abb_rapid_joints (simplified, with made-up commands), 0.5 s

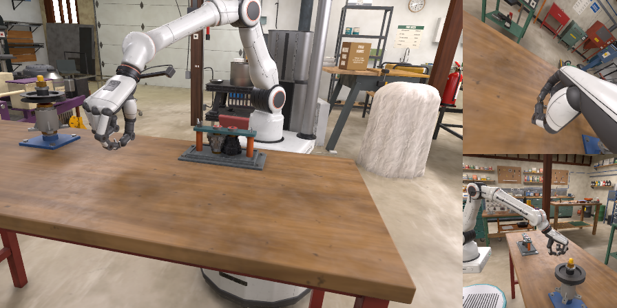R joints 22 22 92 17 40 -54, 713 -185 48, 1 -1 -100, 100 5 1, 1, tips 25 50 155, 26 81 157, 9 64 90, -14 61 80, -31 59 73. Torso joints 357. Base. Camera 1264 429 334, -84 -41 -35, -46 89 5
MoveAbsJ [22.2,22.0,92.0,16.5,39.7,-53.7], v10, fine, tool0;
g_MoveTo 1.2;
Set_thumb [24.8,50.1,154.7];
Set_index [25.9,81.2,157.2];
Set_middle [9.0,63.9,89.6];
Set_ring [-14.3,61.0,79.9];
Set_little [-31.2,59.1,72.8];
Set_torso [357.1];
Set_base [0.0,0.0,0.0];

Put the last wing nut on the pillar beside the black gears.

MoveAbsJ [18.0,7.9,103.6,18.7,47.3,-65.5], v300, fine, tool0;
g_MoveTo 0.0;
Set_thumb [25.9,58.2,151.7];
Set_index [26.9,73.2,153.0];
Set_middle [9.1,64.3,89.2];
Set_ring [-14.3,61.0,79.0];
Set_little [-30.4,58.8,72.9];
Set_base [-0.3,0.2,0.0];
